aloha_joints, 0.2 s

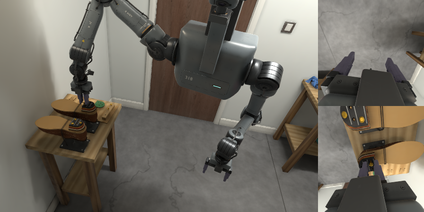R joints -3 128 -47 119 -31 14 98, 245 -579 223, 0 -1 -100, 22 -97 1, 20. L joints -27 7 -13 132 0 -104 15, 260 188 78, 0 0 -100, 0 -100 0, 94. Torso joints 463. Base. Camera 956 88 1014, -72 -24 -65, -39 92 9
[-0.473, 0.118, -0.229, 2.297, -0.004, -1.811, 0.262, 1.00, -0.055, 2.238, -0.824, 2.076, -0.535, 0.239, 1.706, 0.22, 0.463, 0.000, 0.000, 0.000]

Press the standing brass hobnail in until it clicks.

[-0.473, 0.118, -0.229, 2.297, -0.004, -1.810, 0.261, 1.00, -0.050, 2.245, -0.824, 2.081, -0.536, 0.245, 1.705, 0.00, 0.463, 0.000, 0.000, 0.000]
